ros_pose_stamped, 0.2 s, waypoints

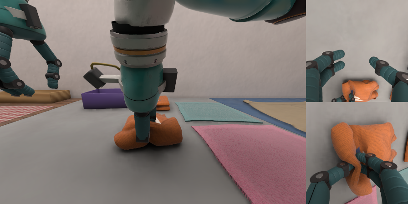R 391 15 43, 47 0 -88, 88 -5 47, 0, tips 0 -11 144, 12 5 147, -12 6 145. L 406 244 134, 10 0 -100, 100 0 10, 45, tips 0 31 146, 12 -30 146, -12 -30 146. Base. Head 0 14. Camera 188 0 152, 97 0 -25, 0 -100 0
right_pose: {position: {x: 0.3914, y: 0.0147, z: 0.0433}, orientation: {x: 0.702, y: 0.670, z: 0.175, w: 0.167}}
right_gripper: {position: 0.0000}
right_thumb: {thumb_x: 0.0000, thumb_y: -0.0109, thumb_z: 0.1444}
right_index: {index_x: 0.0115, index_y: 0.0048, index_z: 0.1466}
right_middle: {middle_x: -0.0115, middle_y: 0.0060, middle_z: 0.1452}
left_pose: {position: {x: 0.4061, y: 0.2440, z: 0.1342}, orientation: {x: 0.707, y: 0.706, z: 0.034, w: 0.037}}
left_gripper: {position: 0.0448}
left_thumb: {thumb_x: 0.0000, thumb_y: 0.0315, thumb_z: 0.1457}
left_index: {index_x: 0.0115, index_y: -0.0304, index_z: 0.1465}
left_middle: {middle_x: -0.0115, middle_y: -0.0305, middle_z: 0.1464}
base: {forward: 0.0000, left: 0.0000, turn_left: 0.000}
head: {pan: 0.002, tilt: 0.250}

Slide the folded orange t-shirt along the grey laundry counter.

right_pose: {position: {x: 0.3892, y: 0.0146, z: 0.0452}, orientation: {x: 0.704, y: 0.673, z: 0.162, w: 0.161}}
right_gripper: {position: 0.0054}
right_thumb: {thumb_x: 0.0000, thumb_y: -0.0179, thumb_z: 0.1434}
right_index: {index_x: 0.0115, index_y: 0.0178, index_z: 0.1456}
right_middle: {middle_x: -0.0115, middle_y: 0.0190, middle_z: 0.1452}
left_gripper: {position: 0.0450}
left_thumb: {thumb_x: 0.0000, thumb_y: 0.0317, thumb_z: 0.1457}
left_index: {index_x: 0.0115, index_y: -0.0310, index_z: 0.1465}
left_middle: {middle_x: -0.0115, middle_y: -0.0307, middle_z: 0.1463}
base: {forward: 0.0000, left: 0.0001, turn_left: 0.000}
